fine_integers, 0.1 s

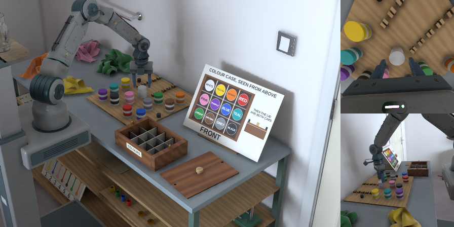R 610 86 860, 0 0 -100, 72 -69 0, 62. Base. Camera -776 -1735 2108, 56 64 -53, 76 -65 0
60978,8625,86011,-28886,-12321,42,6167,0,0,0

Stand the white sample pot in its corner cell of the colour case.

60967,8629,84941,-28896,-12303,24,6167,1,0,-1
